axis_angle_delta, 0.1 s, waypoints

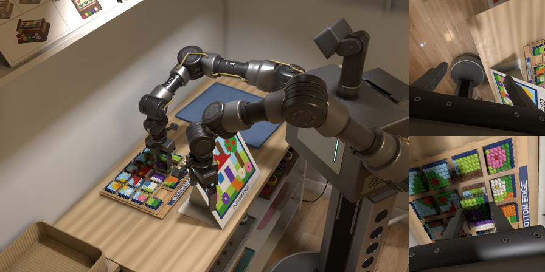R 480 -498 75, -8 -5 -100, -54 84 0, 49. L 536 -19 336, 0 0 -100, 0 -100 0, 110. Base. Camera 959 887 1330, -34 -71 -61, -89 45 -3

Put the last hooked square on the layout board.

right position: 4.1 8.0 -1.0; rotation: 0.10 -0.02 -1.00 3.2; gripper: 3.9
left position: 0.0 0.0 0.1; rotation: -0.80 -0.26 -0.54 0.1
base: 0.0 0.0 0.0
